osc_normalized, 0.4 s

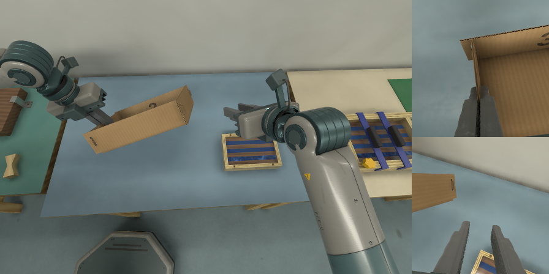R 621 -509 253, 61 34 -72, 39 -91 -10, 34. L 591 -147 157, -6 -29 -95, 23 -93 27, 2. Base. Camera 329 -430 696, 42 -1 -91, 4 -100 2

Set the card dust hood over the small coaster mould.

[0.077, 0.042, -0.045, 0.040, -0.269, 0.168, 0.46, -0.045, 0.006, 0.085, -0.201, 0.404, 0.083, 1.00, 0.000, 0.000, 0.000]
